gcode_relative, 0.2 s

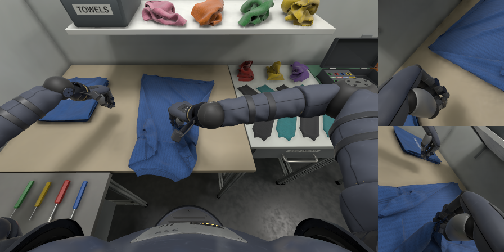R 464 50 136, 16 15 -98, 72 66 22, 0, tips 14 42 125, 23 54 127, 3 50 125, -13 47 122, -28 49 109. L 591 360 106, 5 -2 -100, -97 25 -5, 0, tips 14 -44 122, 23 -52 126, 3 -49 125, -13 -51 121, -28 -53 109. Base. Head 0 54. Camera 123 0 597, 58 0 -81, 0 -100 0

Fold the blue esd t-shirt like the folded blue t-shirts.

T1 G91 G1 X1.6 Y19.4 Z-19.1 A-0.6 B0.6 C1.7 S0.0
T2 G91 G1 X17.9 Y0.0 Z-3.4 A0.3 B0.3 C2.0 S0.0
